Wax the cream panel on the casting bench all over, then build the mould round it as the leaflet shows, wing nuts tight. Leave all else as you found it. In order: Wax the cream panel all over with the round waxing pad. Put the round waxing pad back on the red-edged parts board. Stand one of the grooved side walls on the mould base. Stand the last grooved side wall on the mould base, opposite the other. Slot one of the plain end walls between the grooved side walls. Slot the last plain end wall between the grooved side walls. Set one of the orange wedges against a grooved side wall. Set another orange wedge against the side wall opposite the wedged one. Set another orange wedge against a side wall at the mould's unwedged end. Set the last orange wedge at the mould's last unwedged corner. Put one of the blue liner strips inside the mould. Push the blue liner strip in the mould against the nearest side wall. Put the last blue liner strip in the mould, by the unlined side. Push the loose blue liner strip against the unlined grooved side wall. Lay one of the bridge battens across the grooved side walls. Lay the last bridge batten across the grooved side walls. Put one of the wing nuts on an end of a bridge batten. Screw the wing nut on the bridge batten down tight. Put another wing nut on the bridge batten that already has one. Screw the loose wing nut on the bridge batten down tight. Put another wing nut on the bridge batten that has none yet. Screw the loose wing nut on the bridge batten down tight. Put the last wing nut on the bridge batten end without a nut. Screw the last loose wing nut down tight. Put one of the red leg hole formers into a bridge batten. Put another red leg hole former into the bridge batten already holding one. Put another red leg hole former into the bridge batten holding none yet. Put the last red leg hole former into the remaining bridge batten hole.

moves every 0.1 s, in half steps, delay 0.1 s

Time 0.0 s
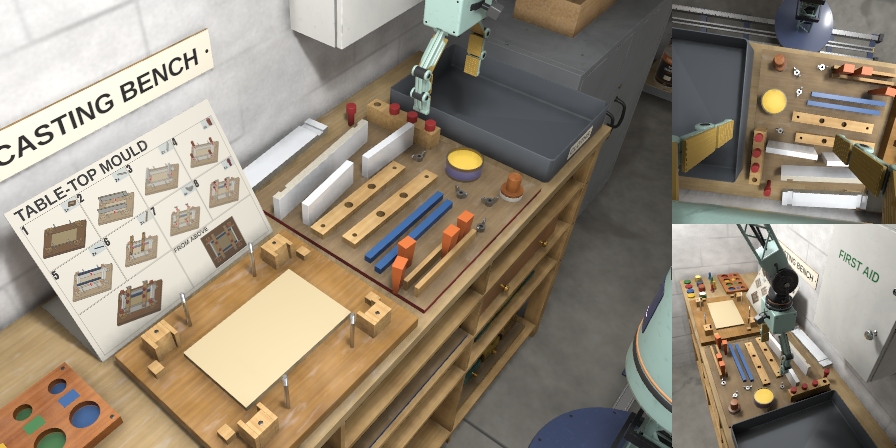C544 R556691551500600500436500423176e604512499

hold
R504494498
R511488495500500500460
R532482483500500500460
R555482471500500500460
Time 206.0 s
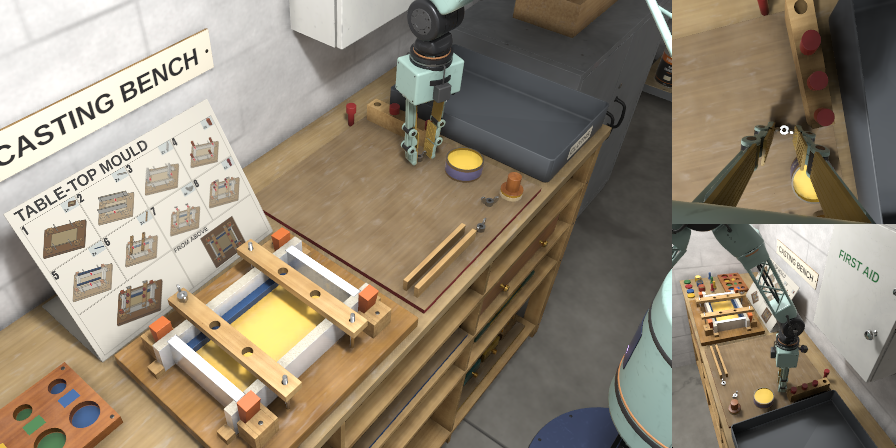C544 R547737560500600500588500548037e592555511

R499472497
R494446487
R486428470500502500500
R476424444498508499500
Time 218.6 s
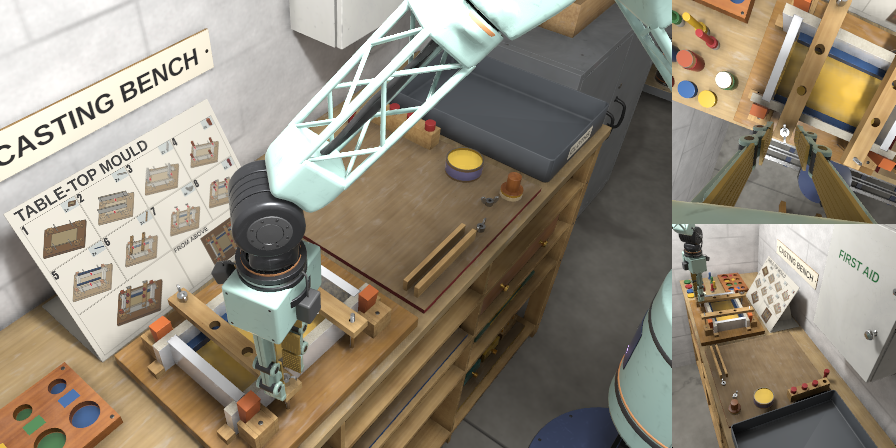C544 R478714394500600500548500588036e565551411

R501500498500578500500
R501500498500580500500
R500500500500574500500
R500500500500562500500
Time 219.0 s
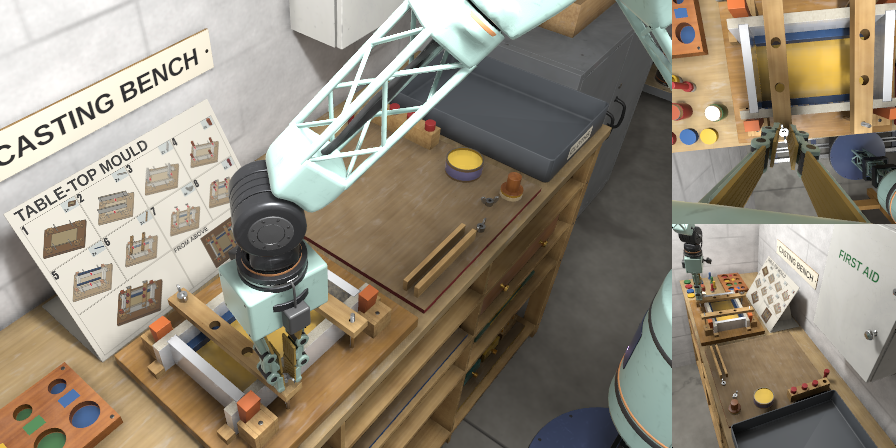C544 R478714394500600500585500553016e565551411

R498500499500542500500
hold
hold
hold
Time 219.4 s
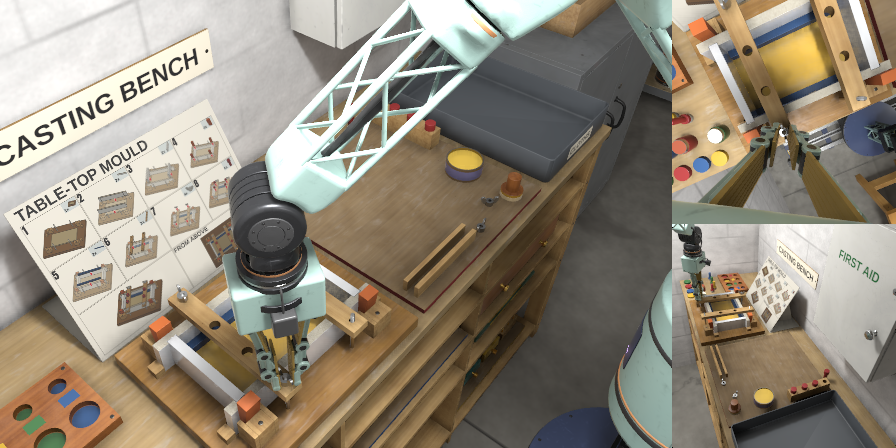C544 R478714394500600501596500529017e565551411

R500500500500514500520
hold
hold
hold
hold
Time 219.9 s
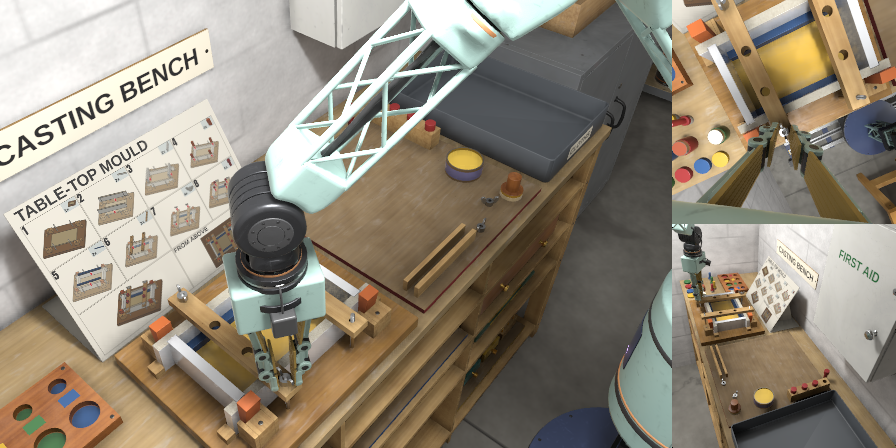C544 R478714394500600501596500527029e565551411

hold
R500494500
R500482500
R502470504
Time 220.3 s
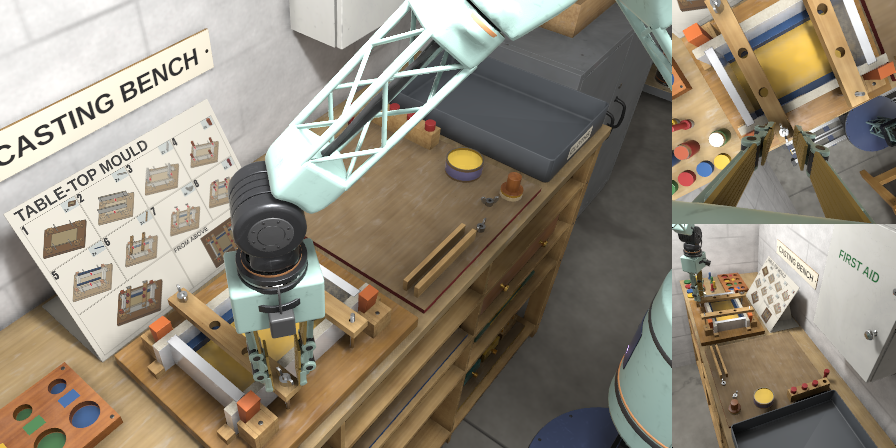C544 R478713394500600501597500524038e565551411

R510466511
R524472530
R543480551
R560486574498502499511
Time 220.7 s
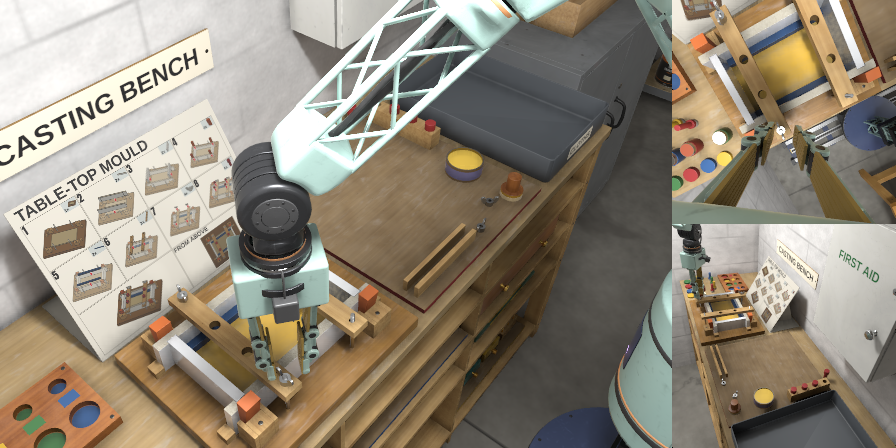C544 R481707396500600501597500524038e570547413

R569492585498504499500
R575496591
R575500591501504498500
R575502591504504498500
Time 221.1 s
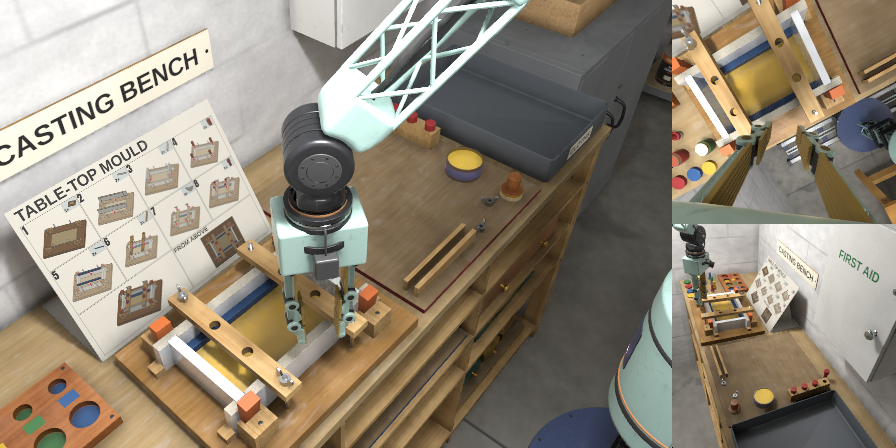C544 R494706413499600499598501522049e579539423

R575504591504504498500
R575504591502504497500
R575504591502504497500
R572506591502504497500
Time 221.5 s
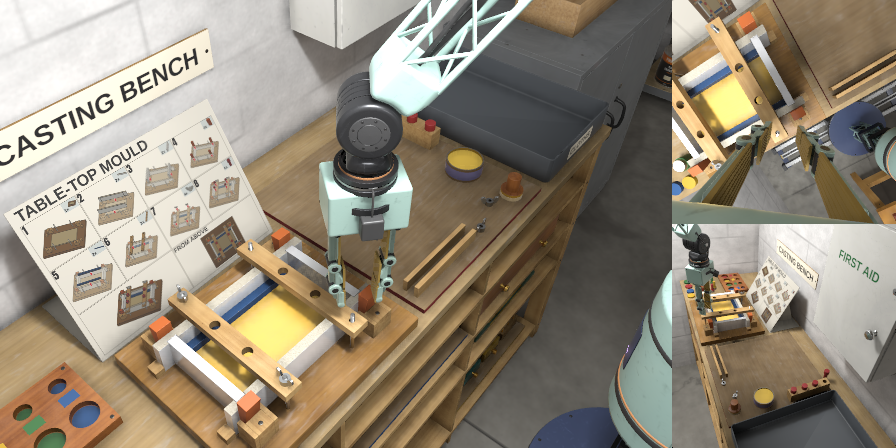C544 R509706431498600499598502519049e589533432

R575508591505504496500
R574510592505506496500
R575510591
R573510590504504498500
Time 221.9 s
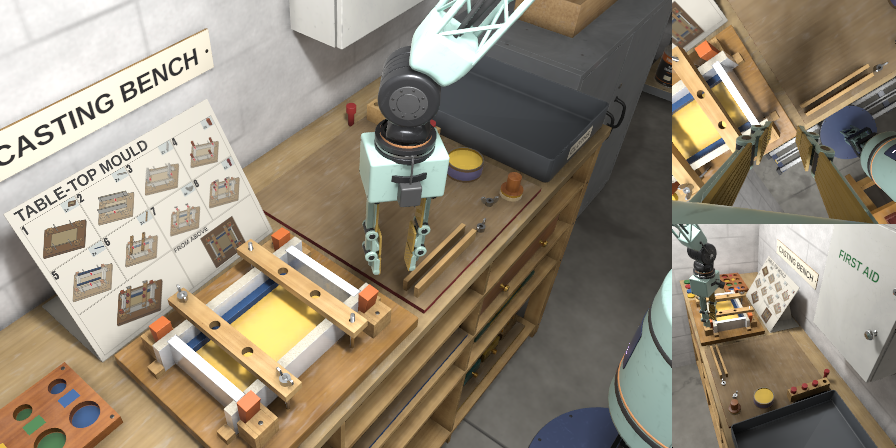C544 R525708450499600499599501516049e597529441

R575510591504504498500
R575512591504504498500
R575514591503504495500
R574514592503504495500
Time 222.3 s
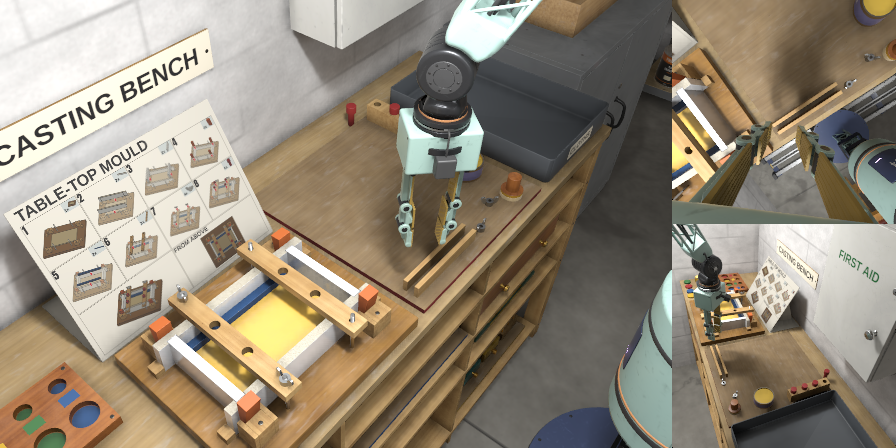C544 R540710468498600499599502513049e604527451

R573514590505504496500
R575516591504504498500
R572518591504506498500
R574520592
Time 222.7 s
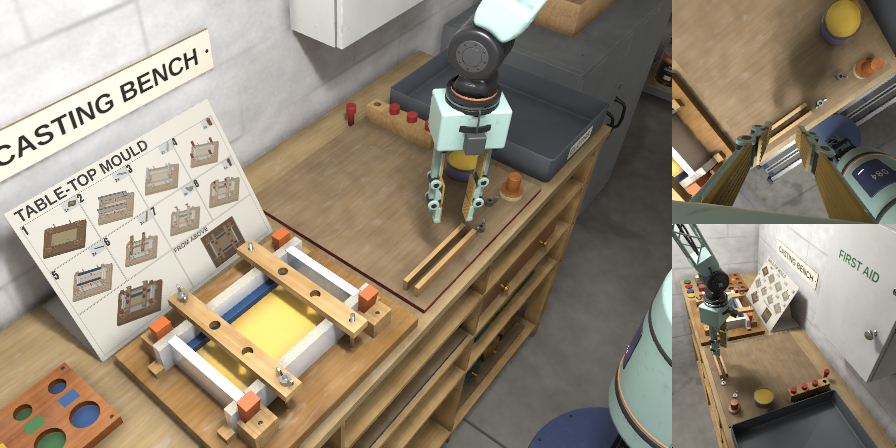C544 R555713486498600498599502510049e610526461

R572524591505504496500
R573526590506504494500
R573530590506504494500
R565534580
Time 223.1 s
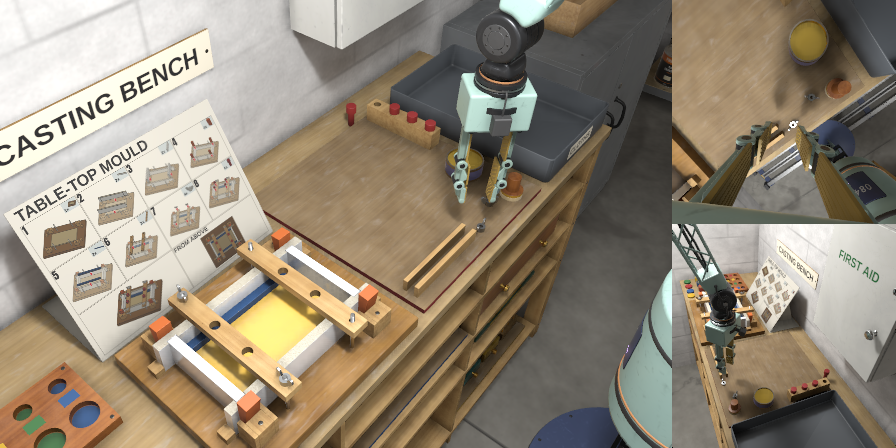C544 R570717505498600498600502507049e614527474

R555540566505502496500
R536542544
R518540524
R503532509
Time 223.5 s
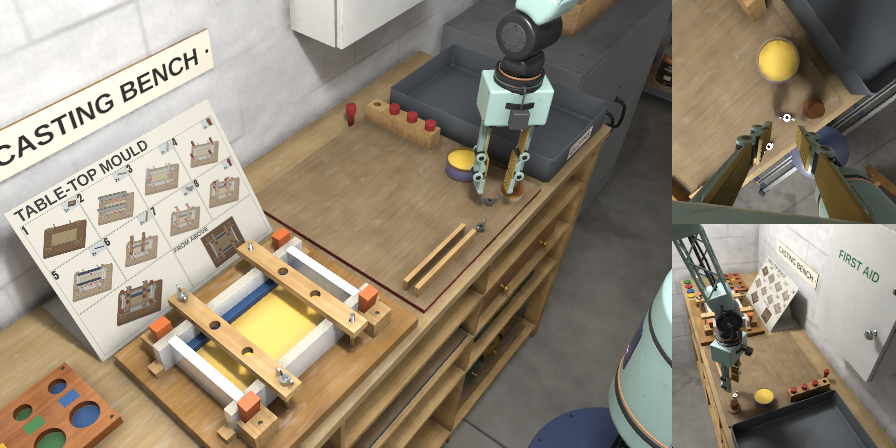C544 R581725518499600498600501505049e615531486

R499522502
R500512500
hold
hold
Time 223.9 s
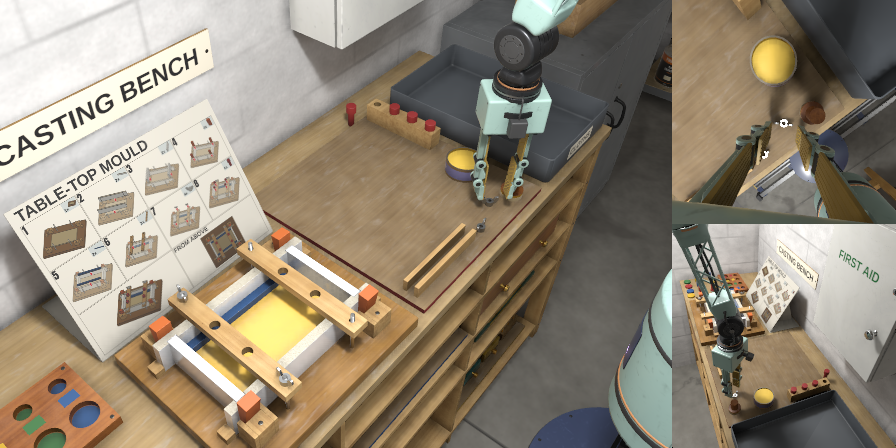C544 R582730519500600500600500505049e611534490

hold
R497506501
R497516501
R499526502
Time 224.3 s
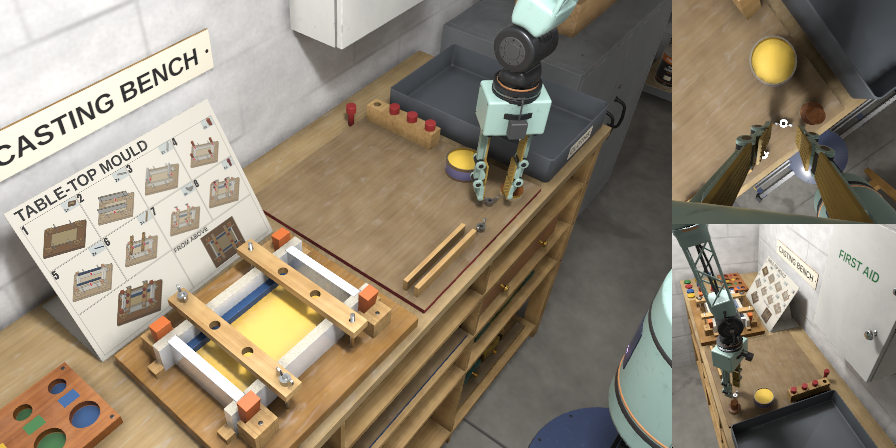C544 R582730519500600500600500505049e610535490

R500530500
R500526500
R500518500
hold
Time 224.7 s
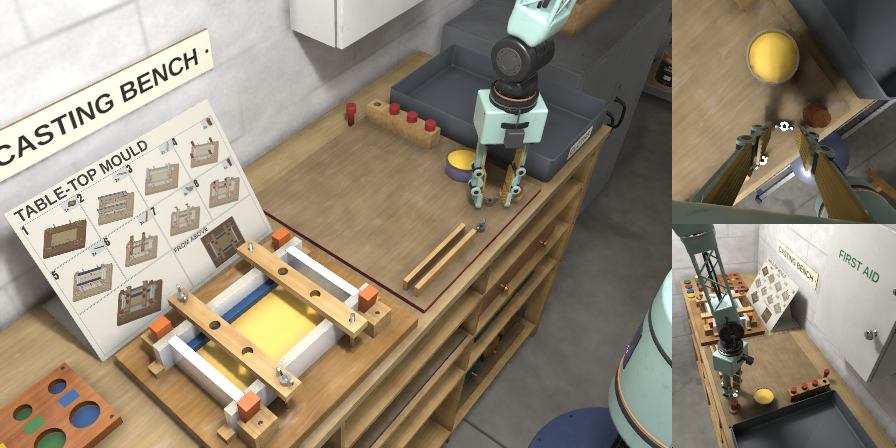C544 R581736519500600500600500505049e606538494

R500502500
hold
R499500502500498500483
hold
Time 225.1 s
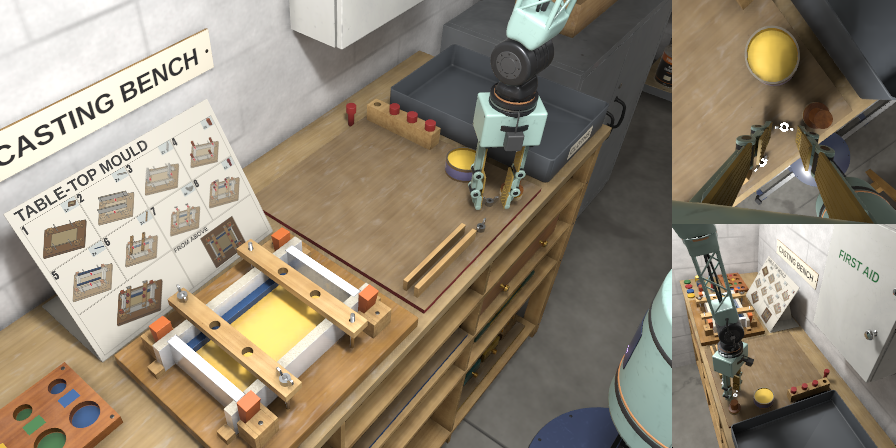C544 R582737519500600500600500505049e605539495

hold
hold
hold
hold
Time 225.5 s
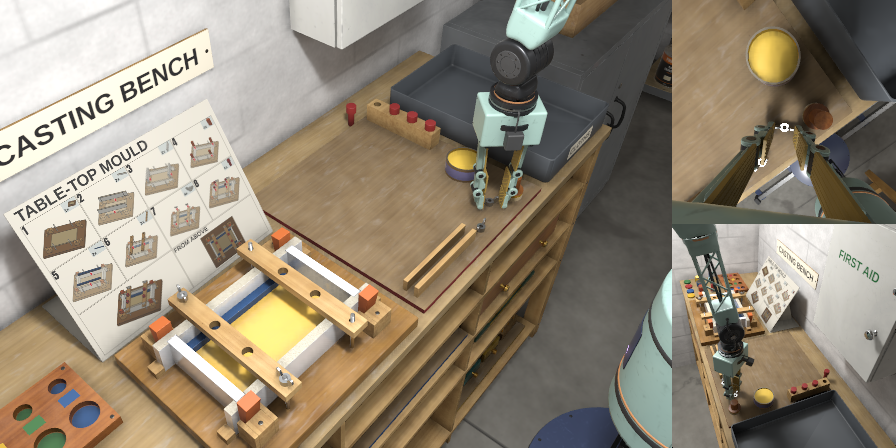C544 R582736520500600500600500506038e605539495

R500498500
R500490500
R499474497
R494450491
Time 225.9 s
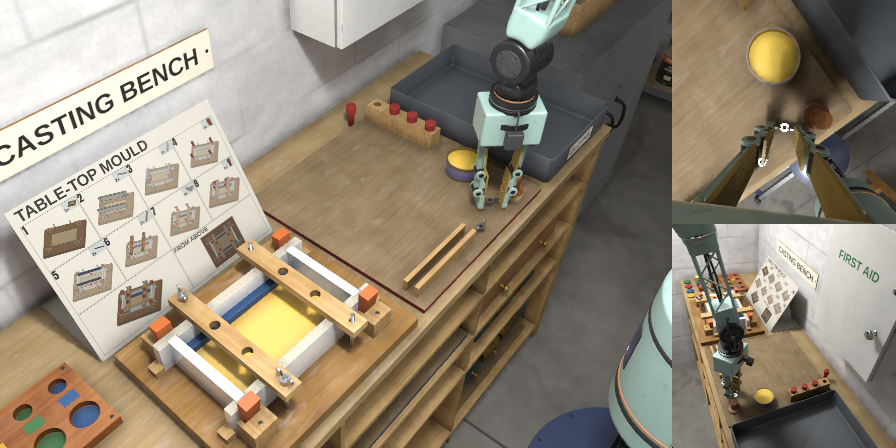C544 R581736520500600500600500506037e606538494

R486430481500502500500
R472422463500506500500
R458424447498510499500
R444434431497514501500
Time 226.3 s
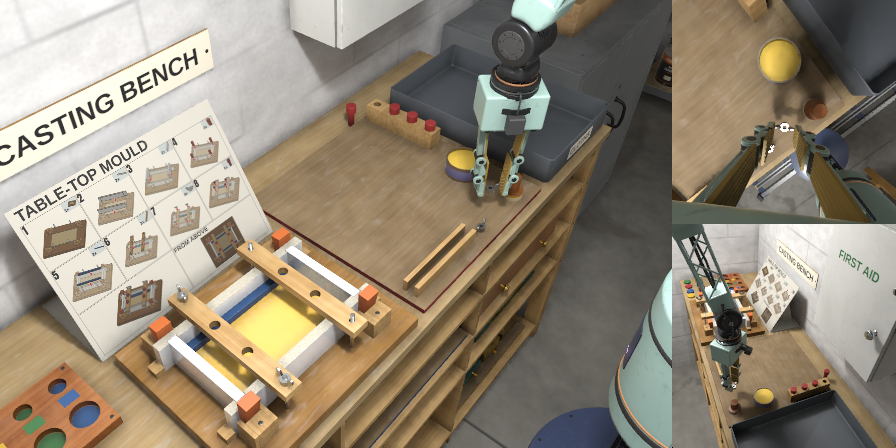C544 R579723516500600501600500504037e613531483

R439444425497518501500
R435456420496520502500
R434460417496520502500
R431468415494522501500
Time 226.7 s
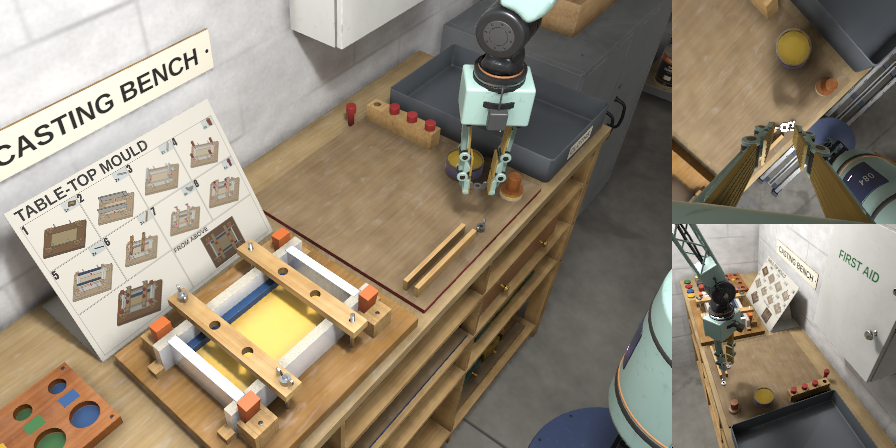C544 R567711501501600502600499492037e616525466

R430470412493522503500
R430476412493522503500
R432478414495520504500
R430482412496520502500
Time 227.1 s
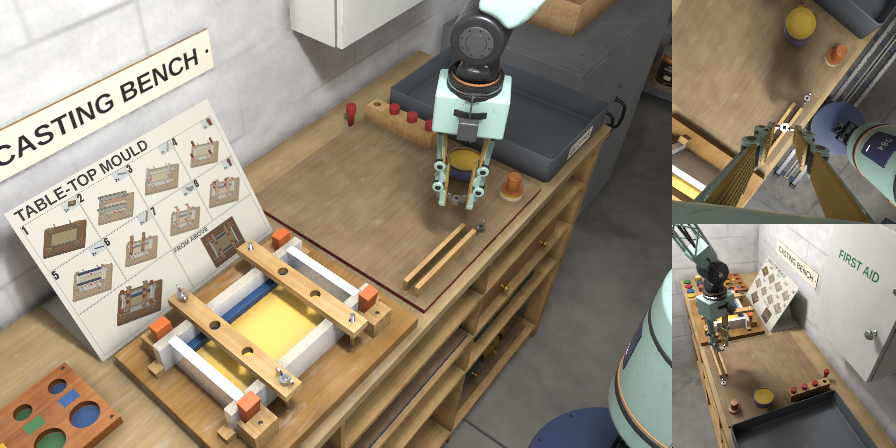C544 R553704484501600502597499477037e614523455

R429484411496522502500
R429486411493522503500
R429488411493522503500
R429490411495522504500
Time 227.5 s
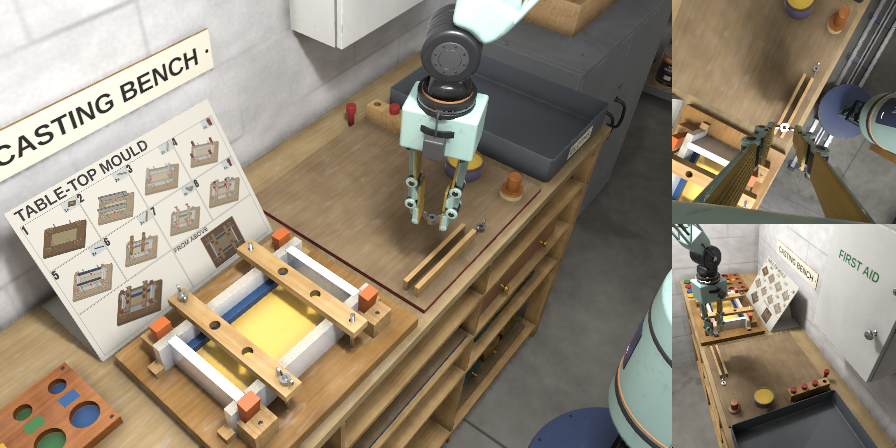C544 R539701467501600503593500463037e610524447

R430494410496522502500
R429496411496522502500
R429498411496522502500
R429500411495522504500
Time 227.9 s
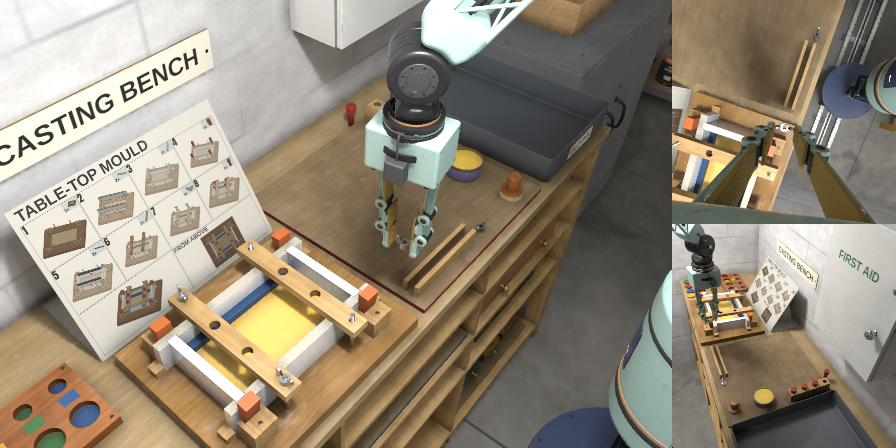C544 R525699449501600502586500449037e602526439

R429504411495522504500
R433510416496520502500
R438514422494516501500
R451522440
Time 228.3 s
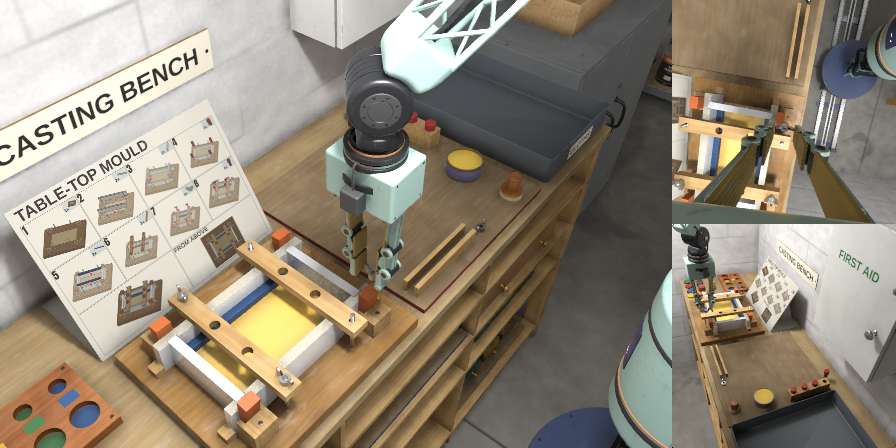C544 R511699432501600502577501436037e593531431

R467528460
R482532479
R494532491
R500524500499502502500
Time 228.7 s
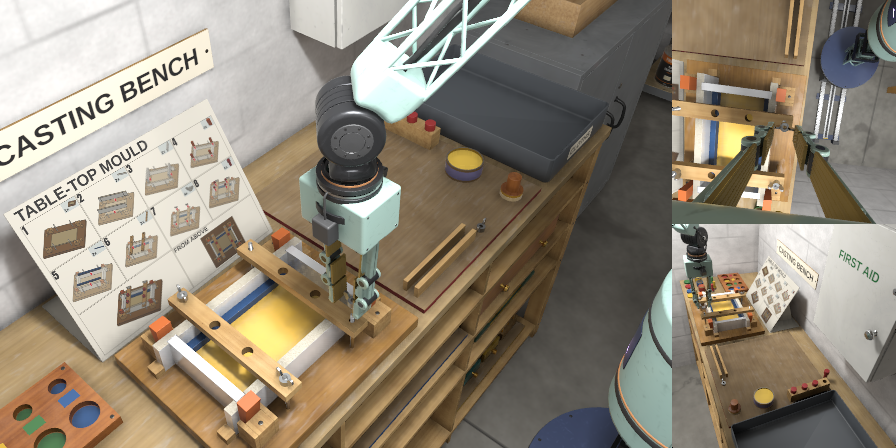C544 R503704422501600501575500434037e585535427

R500514500
R500506500
hold
hold
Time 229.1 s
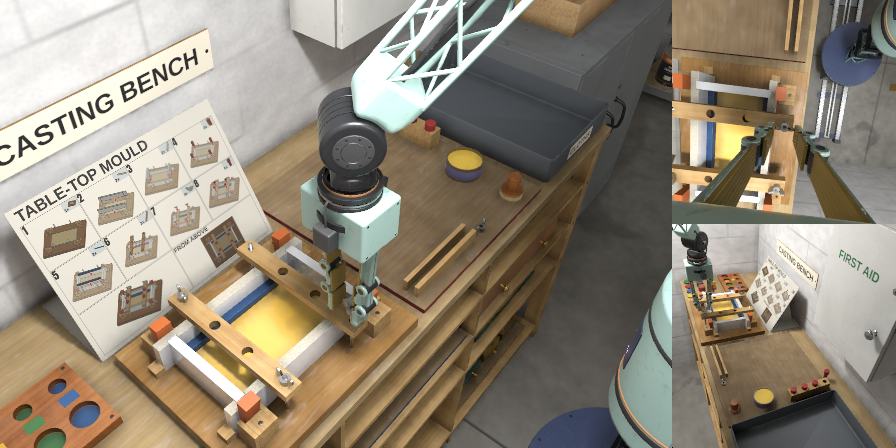C544 R503707422500600500574500433037e583536427

hold
R502506501
R502512501500498500500
R502516501
R500518500
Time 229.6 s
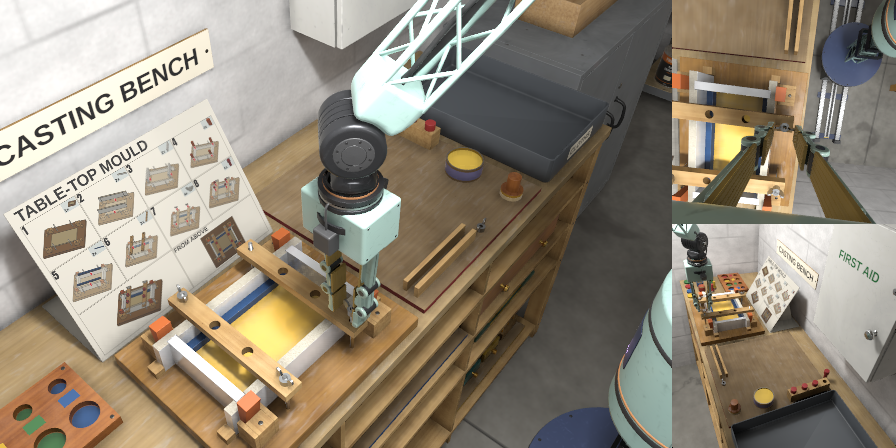C544 R503709422500600500574500433037e583537427

R500518500
R500516500
R500508500
hold
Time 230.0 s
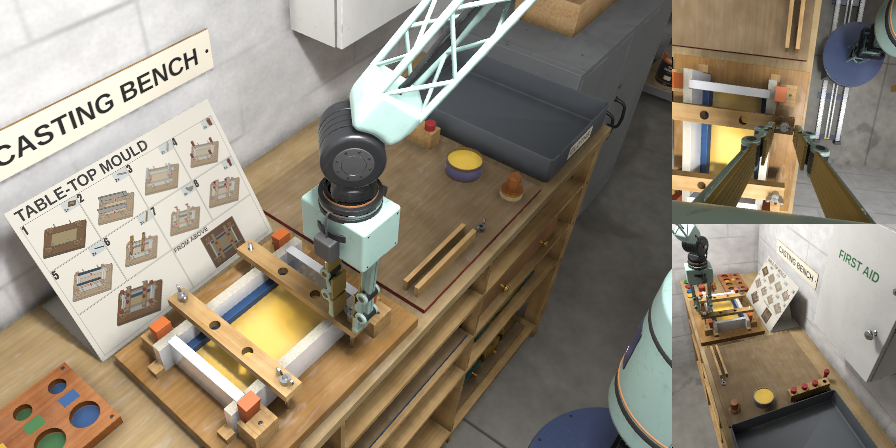C544 R503712422500600500575500434037e580538427

hold
R500504500500500500510
hold
hold
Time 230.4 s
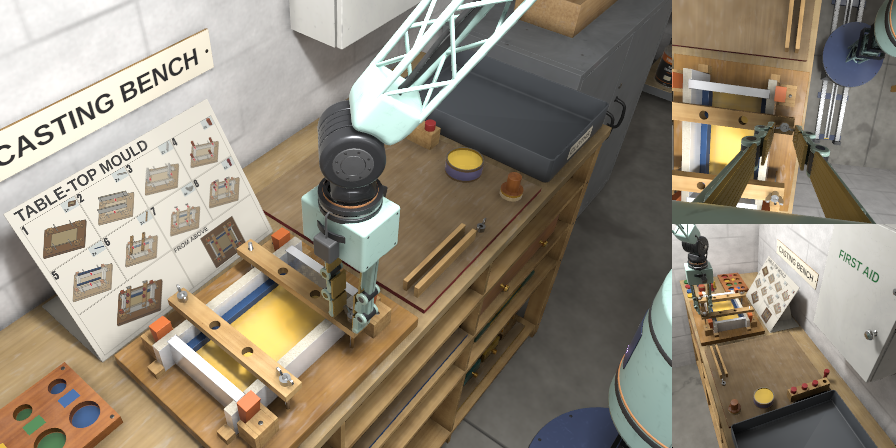C544 R503712422501600500575500434038e580538427

R500502500
hold
hold
R502498501
R504494505
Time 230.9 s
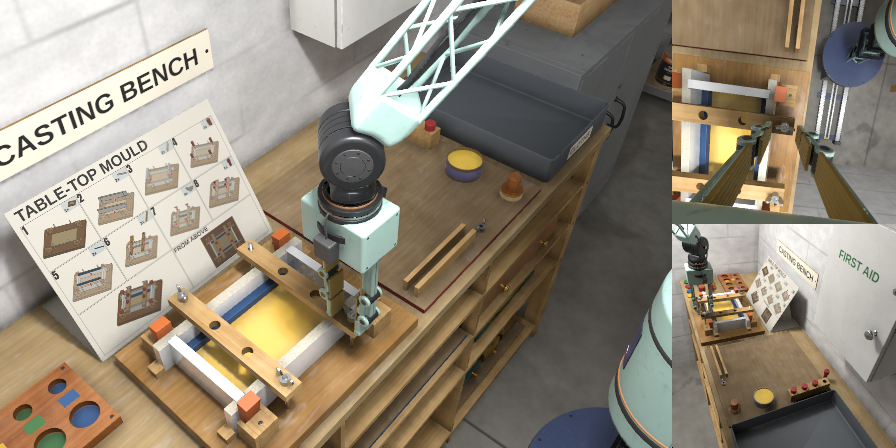C544 R503713422501600500575500434048e580538427

R507490507
R506490509
R510492514
R519496526
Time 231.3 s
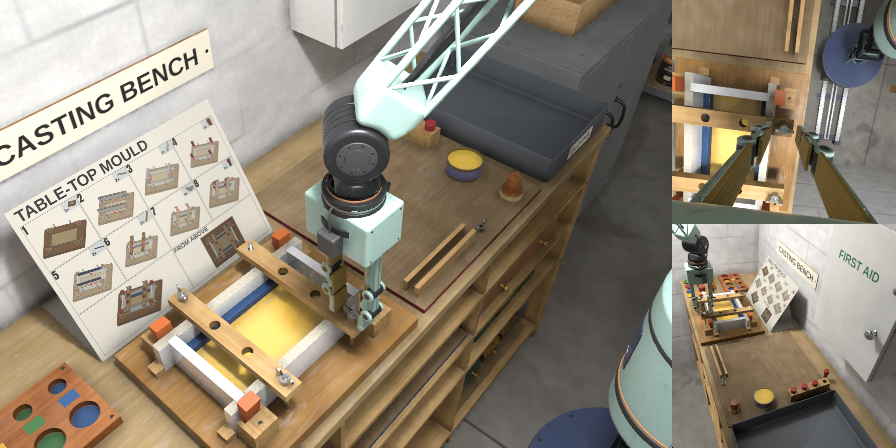C544 R505711424500600500575500434048e582537428

R517498530
R501500524
R477502499502496501500
R458502466502488501500
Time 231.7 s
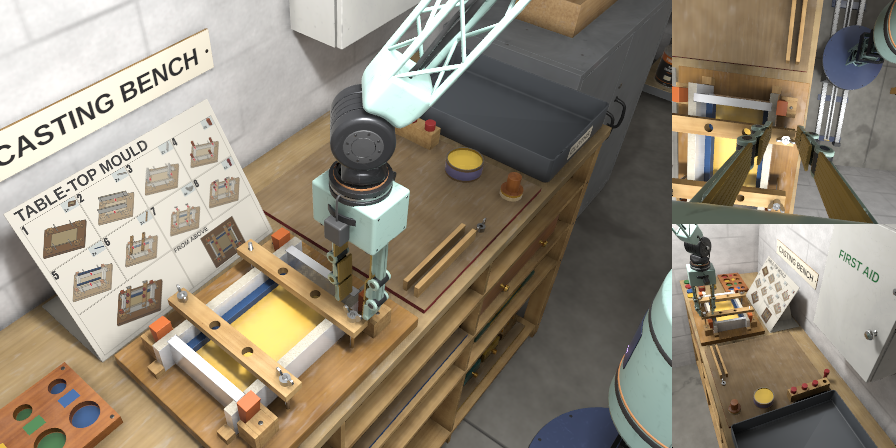C544 R506710429500600499575500434048e584536430

R453500451502482501500
R455500462501480498500
R461500487500478500500
R462502504499478502500
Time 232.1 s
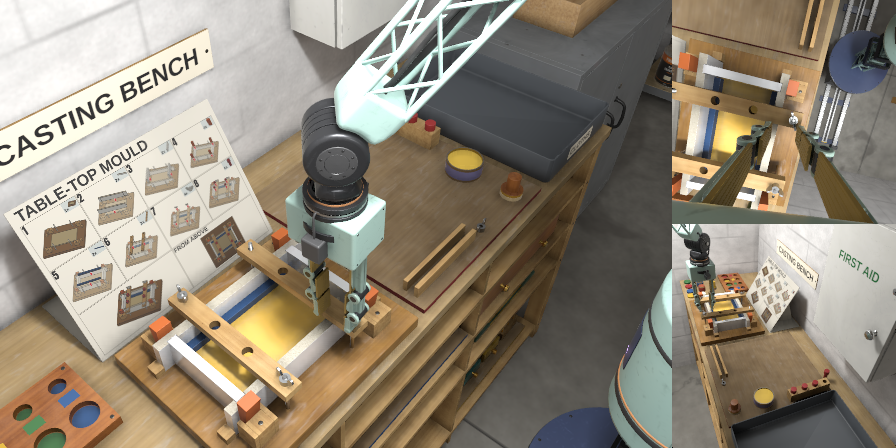C544 R497710421501600501583500444048e578539426

R469502516499480502500
R479500525499480502500
R496500536499478502500
R513500551499478502500
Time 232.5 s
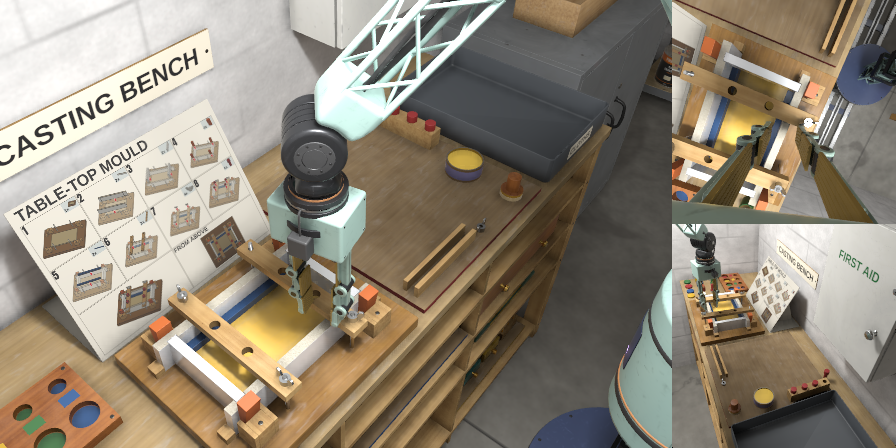C544 R492711425501600500590499457048e574542427

R524500551499480502500
R528500534501480503500
R527498513502480501500
R534500496503478499500
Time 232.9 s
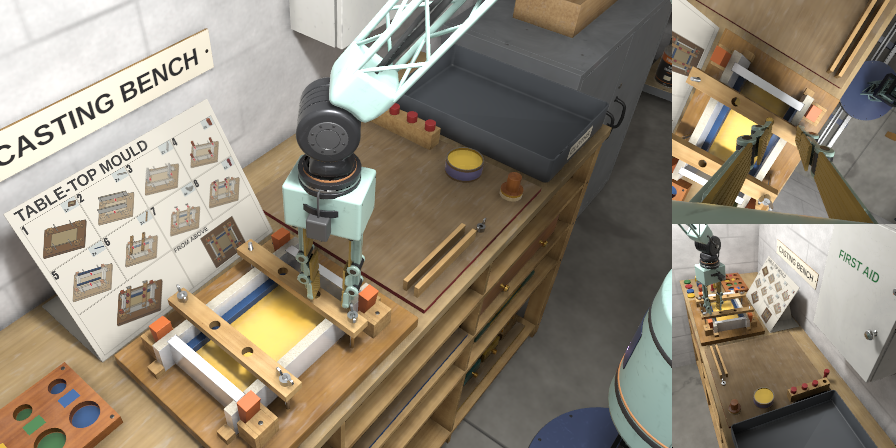C544 R496711433499600499596501471048e577540433

R531500484501478498500
R527500472501480498500
R513500458501480498500
R502502437501478498500
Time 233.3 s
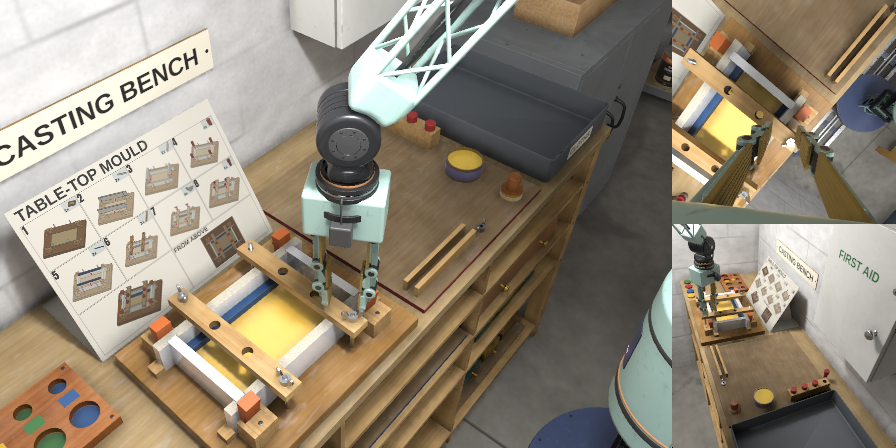C544 R502711430499600500599501485048e581538431

R492500431501478498500
R485500443500480500500
R477500466498480499500
R466500483497480501500
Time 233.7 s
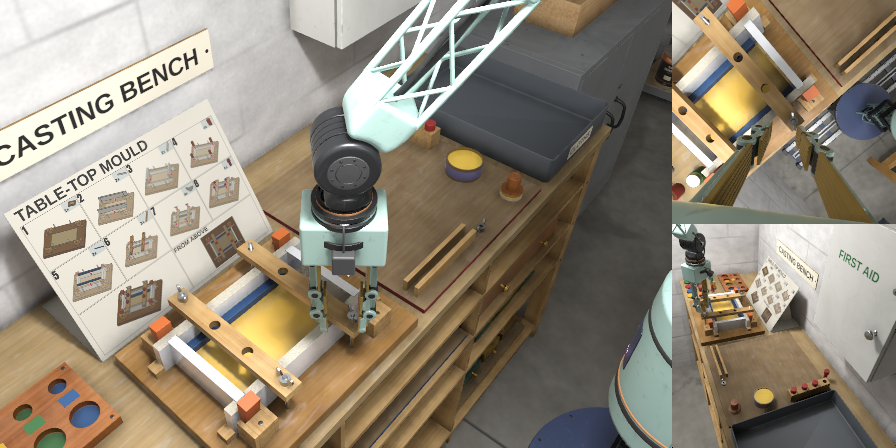C544 R500711417500600502600500501048e580538424

R464500496497480501500
R469502508497478501500
R477502528497478501500
R480500549499480502500
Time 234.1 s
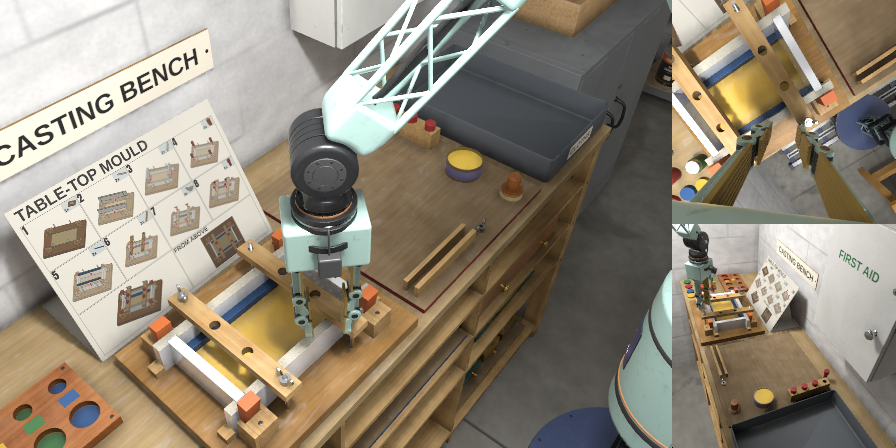C544 R494711417500600500599500516048e576541423

R492498554499480502500
R502500544500480500500
R518500528502480501500
R530500517502478501500
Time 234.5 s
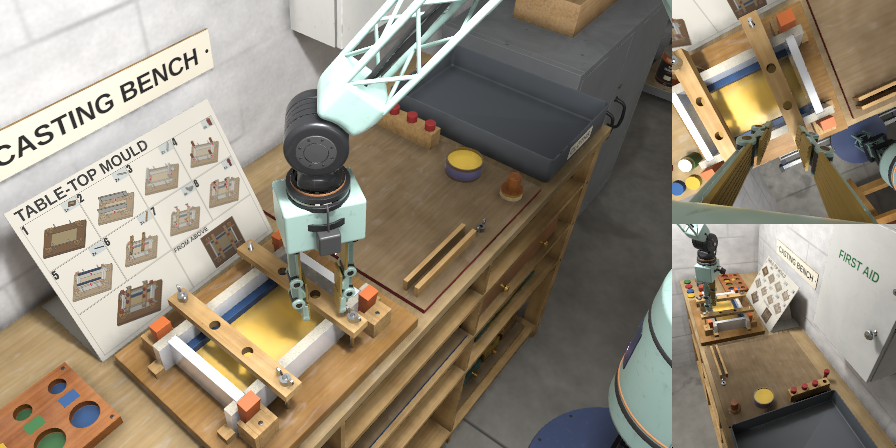C544 R493711427500600499595500530048e575542429

R537500505502478501500
R535500494502478501500
R534500472501480498500
R536500447501480498500
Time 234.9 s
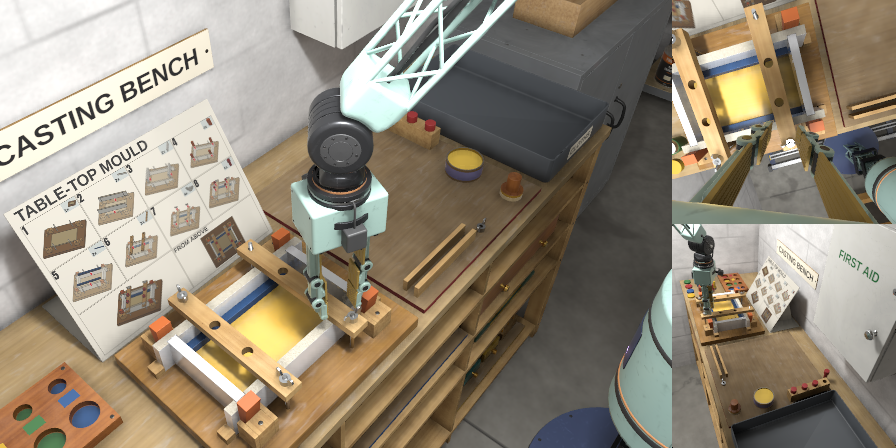C544 R500711427499600500589501545048e579539430

R531500437501480498500
R520500446501478498500
R499500461499478497500
R483502468497480498500
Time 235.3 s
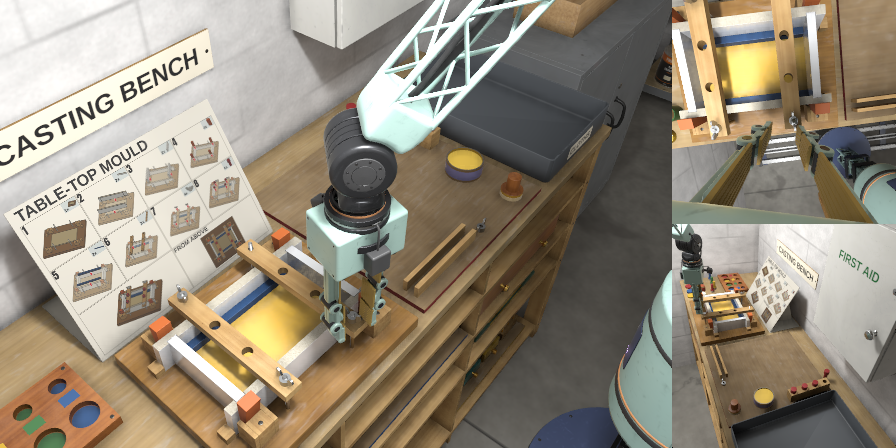C544 R505711416499600501581500558048e583537424

R473502476498480499500
R470502488498480499500
R464500508498480499500
R457500530497480501500
